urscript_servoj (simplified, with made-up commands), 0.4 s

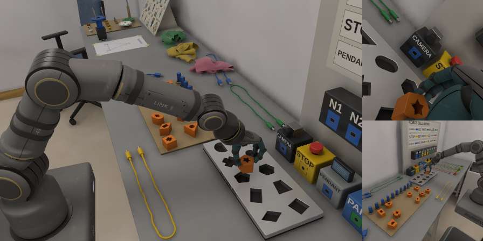R joints 16 28 13 94 6 23 -19, 595 -15 85, 0 0 -100, 99 14 0, 31, tips 13 17 104, 20 61 106, 5 62 105. Torso joints 526. Base. Camera 330 -572 635, 15 81 -56, 97 -23 -7
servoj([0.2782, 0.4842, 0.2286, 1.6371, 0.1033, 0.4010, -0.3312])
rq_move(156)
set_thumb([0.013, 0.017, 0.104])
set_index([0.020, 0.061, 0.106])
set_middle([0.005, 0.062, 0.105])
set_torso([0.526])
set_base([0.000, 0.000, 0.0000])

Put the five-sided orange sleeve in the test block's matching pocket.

servoj([0.2896, 0.4918, 0.2430, 1.7112, 0.1179, 0.3127, -0.3406])
rq_move(202)
set_thumb([0.015, 0.039, 0.099])
set_index([0.019, 0.050, 0.103])
set_middle([0.005, 0.051, 0.102])
